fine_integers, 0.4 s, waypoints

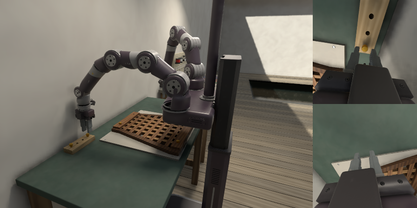R 310 -388 130, 0 0 -100, -100 1 0, 25. L 562 227 72, 0 0 -100, 100 -1 0, 29. Base. Camera -165 973 566, 36 -87 -33, -92 -38 1
30989,-38844,13032,-22137,22291,16,2461,56203,22693,7211,22360,22064,-26,2862,0,0,0

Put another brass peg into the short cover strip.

30988,-38865,13025,-22228,22221,18,2461,56261,22710,4944,22396,22118,0,2862,-29,2,-1
